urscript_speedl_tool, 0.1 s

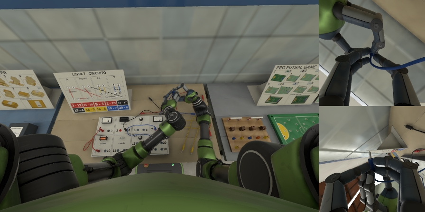R 88 642 452, -91 0 41, -20 86 -46, 6, tips 0 -11 128, 12 11 130, -12 12 130. L 83 630 433, 27 18 95, -82 55 13, 5, tips 0 11 145, 12 -12 146, -12 -11 146. Base. Head 0 62. Camera 825, 0 88 47, 100 0 0

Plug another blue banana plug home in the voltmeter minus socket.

speedl(in_tool([0.000, 0.000, 0.000, 0.00, 0.00, 0.00]), a=5) # right
rq_move(255) # right
set_thumb([0.000, 0.000, 0.000]) # right
set_index([0.000, 0.000, 0.000]) # right
set_middle([0.000, 0.000, 0.000]) # right
speedl(in_tool([0.000, 0.000, 0.000, 0.00, 0.00, 0.00]), a=5) # left
rq_move(255) # left
set_thumb([0.000, -0.057, -0.026]) # left
set_index([0.000, 0.046, -0.022]) # left
set_middle([0.000, 0.041, -0.015]) # left
set_base([0.000, 0.000, 0.00])
set_head([0.00, 0.00])
